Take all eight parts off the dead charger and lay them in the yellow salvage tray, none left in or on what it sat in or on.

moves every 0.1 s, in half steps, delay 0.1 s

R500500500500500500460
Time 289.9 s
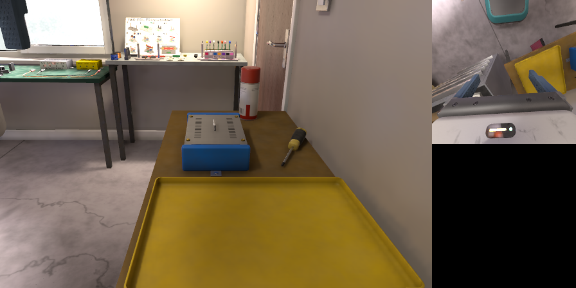C524 R450508305501600500532500595110e379402342

R503502510500502500460
R506506526500506500460
R511514547500512502460
R517522569502518500460
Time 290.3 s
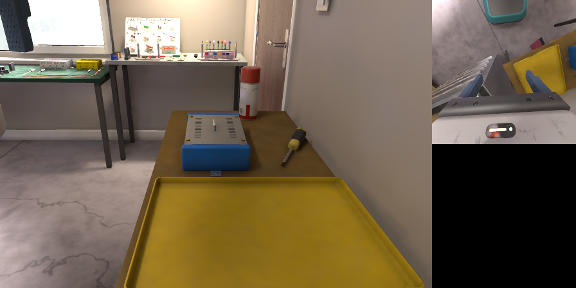C524 R451509310500600500536500593087e379402344

R520528587502524500460
R523528599500532500460
R523530603500536500460
R525530604500540500460
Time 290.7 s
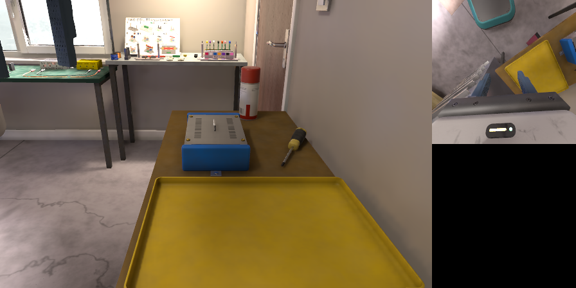C524 R456515330500600500555500583051e383403349

R525530602500544500463
R525532604500546500500
R525532604502548500500
R525530604502550500500
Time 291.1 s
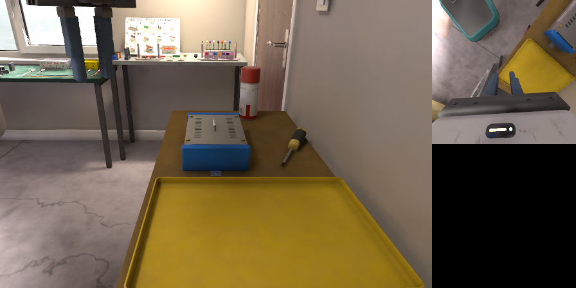C524 R461521349500600499577501564019e388404353

R525530602500550500500
R525532602500552498500
R525532604502554498500
R527530604502554500500
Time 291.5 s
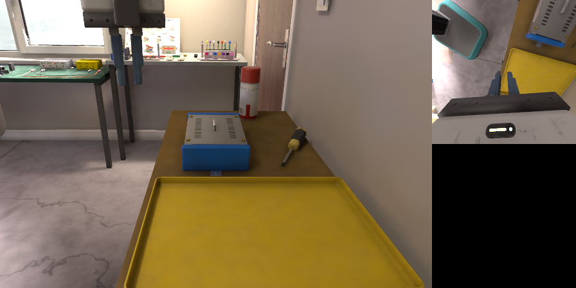C524 R467529374500600500596500527014e398409363

R527530604500554500500
R527532604500552500500
R525532604502552498500
R525530602502552498500
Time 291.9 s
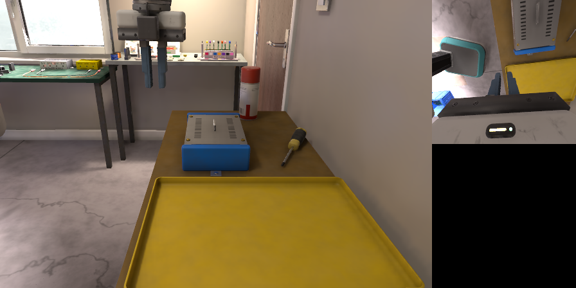C524 R472535393499600500600500494014e404414371

R525530602500550500500
R525530602500548500500
R527532604500546498500
R525532602502542498500
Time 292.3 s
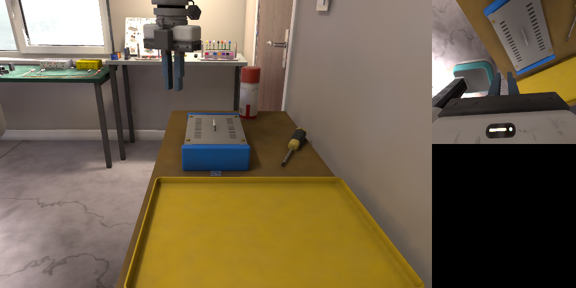C524 R478542418500600499589500455014e413424386

R525538600502538500500
R525546596500536500500
R520558581500532500500
R514568561502526498500
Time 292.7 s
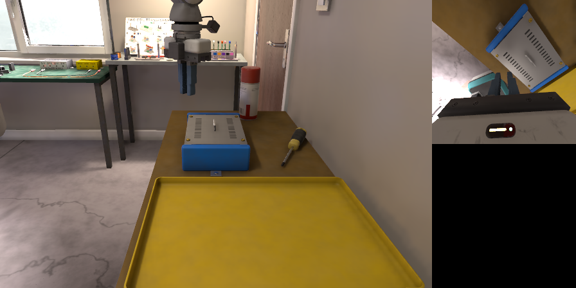C524 R483550436500600499577500436014e418434396

R509562535502516498500
R505548516500508500500
R500528504
R500510500
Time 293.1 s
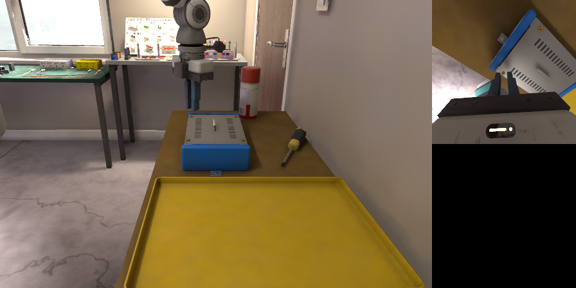C524 R484562443500600499569500428014e423445403

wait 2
R500500500
R498502500
R492502499
R492504499
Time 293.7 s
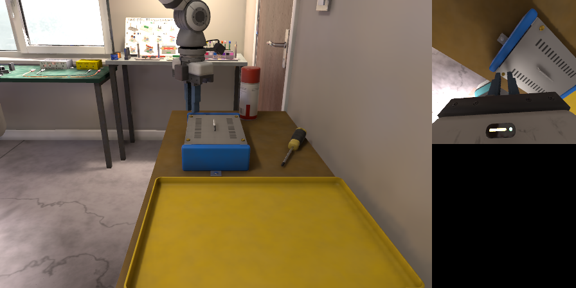C524 R484563443500600500569500428014e423445403

R496506498
R500510500
R500512500
R500510500
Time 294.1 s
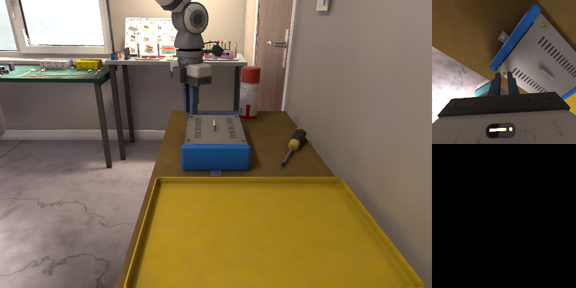C524 R483564443500600500569500428014e424446404

R500510500
R500508500
R500508500
R500506500
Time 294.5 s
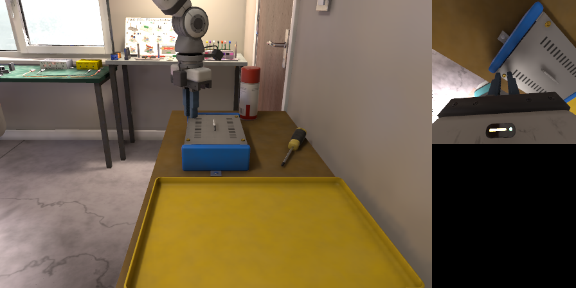C524 R483566443500600500569500428014e424447404

R500500500
hold
hold
hold
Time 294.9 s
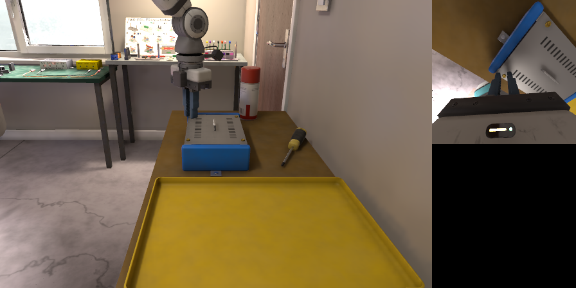C524 R483566443500600500569500428014e424447404

hold
hold
R500500500502500498500
R500500502502500498486
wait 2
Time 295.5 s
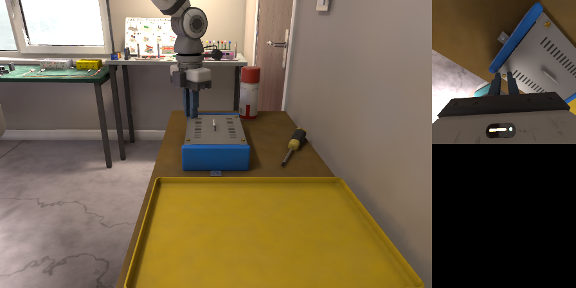C524 R484566443501600501569500428009e424447404

hold
R500500500500496500500
R500500500500472500500
R500500500500442500500
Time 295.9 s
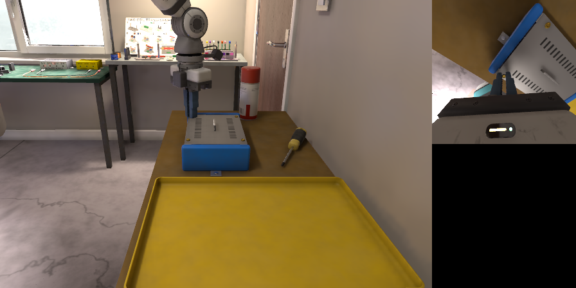C524 R484566443501600501574500433008e424447404

R500498500500412500500
R500498500500396500500
R500498500500388500500
R500498500500386500500
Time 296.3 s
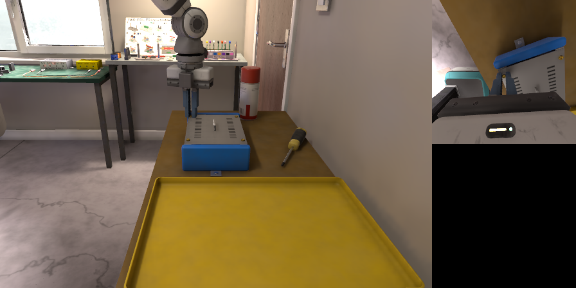C524 R484566443501600501599499487008e424447404

R500498500500386500500
R500498500500386500500
R500498500500386500500
R500498500500386500500
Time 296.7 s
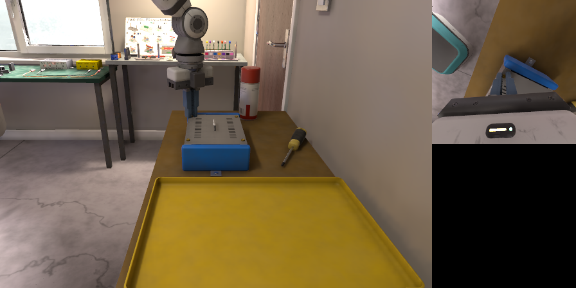C524 R484566443500600500569499572008e424447404

R500498500500386500500
R500498500500384500500
R500498502500384500500
R500498502500386500500
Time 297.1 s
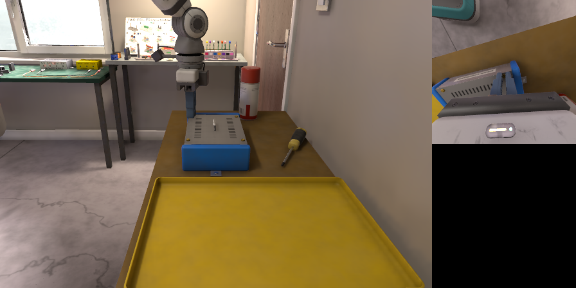C524 R484566443500600500493500600008e424447404

R500498502500386500500
R500498502502386500500
R500498502502386500500
R500498502502386500500
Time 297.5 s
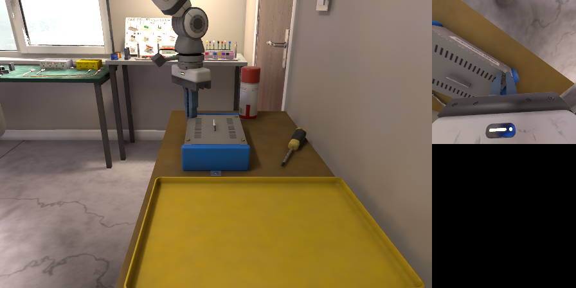C524 R484566443500600500428500570008e424447404

R500498502502386500500
R500498502502386500500
R500498502502386500500
R500498502502386500500
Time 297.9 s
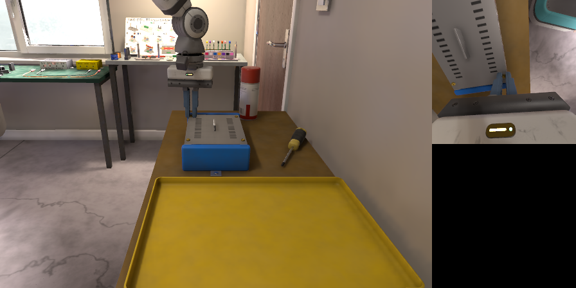C524 R484566443500600500401500484008e424447404

R500498502502386500500
R500498502502386500500
R500498502502386498500
R500498502502386498500
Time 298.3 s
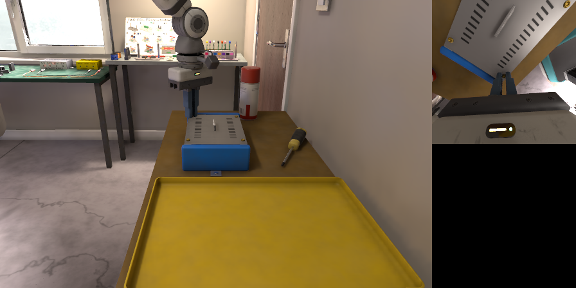C524 R484566443500600500445500416008e424447404

R500498502500386500500
R500498502500388500500
R500498502502402500500
R500498502502424500510
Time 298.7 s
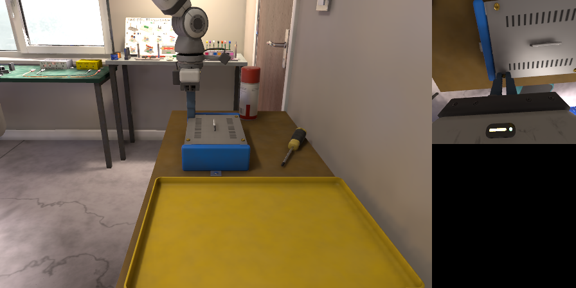C524 R484566443500600500520500402008e424447404

R500498502502456500506
hold
R498500498500498500500
R498500498500504500500
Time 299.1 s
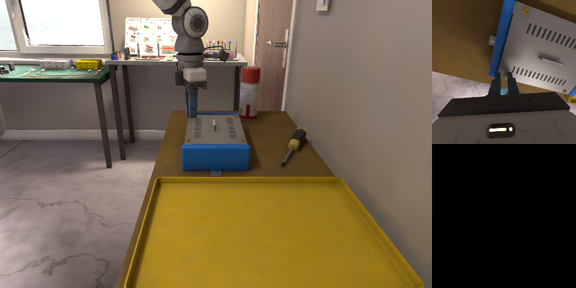C524 R484566443501600501539500408014e424447404

R500500500500528500500
R500500500500558500500
R500500498500586500500
R500498500500604500500
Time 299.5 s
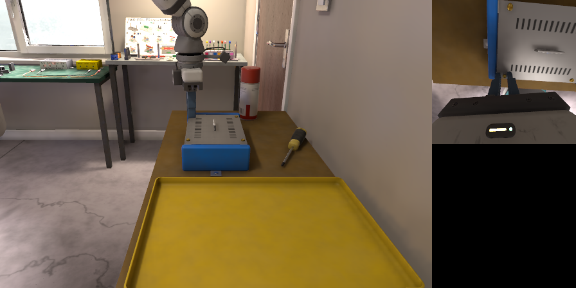C524 R484566443501600501512500401014e424447404

R500498500500612500500
R498500500500614500500
R498500500500614502500
R500500500500614502500
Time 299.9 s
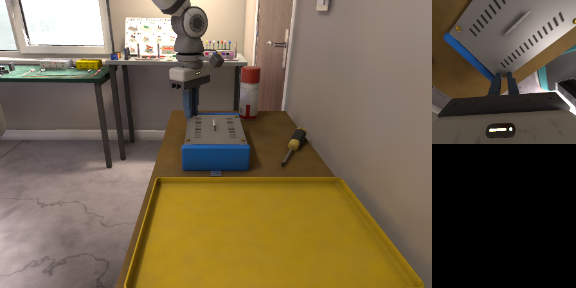C524 R483566443501600501429501430014e424446404

R500500500500616500500
R500500500500616500500
R500498500500614500500
R500500500500614500500
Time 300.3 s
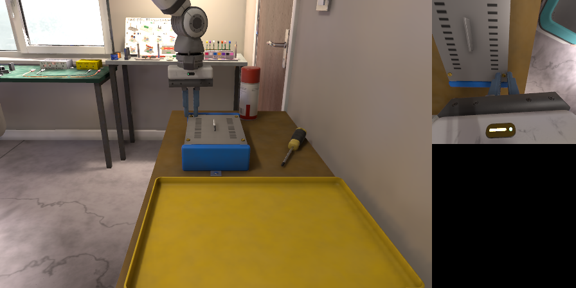C524 R483566443501600501400501496014e424446404

R500500500500614500500
R498500500500614502500
R500500500500614502500
R500500500500614500500
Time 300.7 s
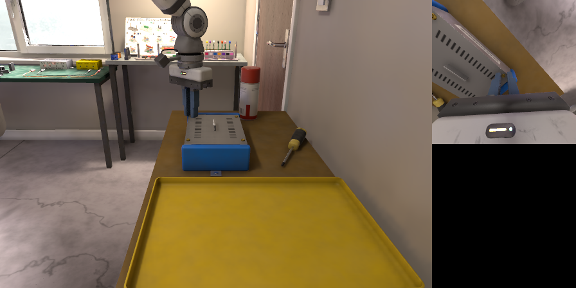C524 R483566443500600501429500571014e424447404

R500498500500614500500
R500500500500614500500
R500500498500614500500
R500500500500614500500
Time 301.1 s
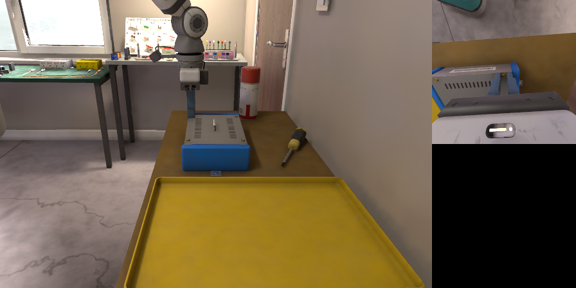C524 R484566443501600500515499599014e424447404

R500498500500614500500
R500500500500614502500
R500500500500614500500
R500500500500616500500
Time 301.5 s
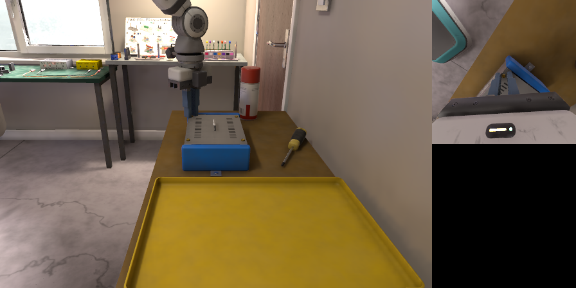C524 R484566443500600500583499556014e424447404

R498500500500614500500
R500500500500614500500
R500500500500614500500
R500498500500612500500
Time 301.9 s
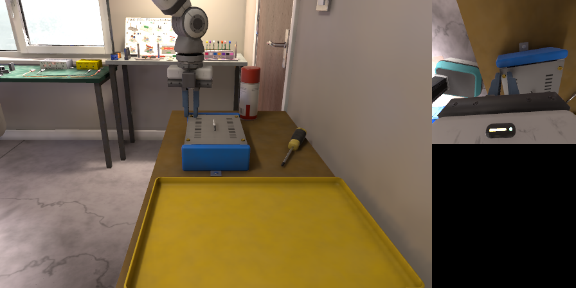C524 R484566443500600500597500476014e424447404

R500500500500598500500
R500502500500576500500
R500502500500544500500
hold
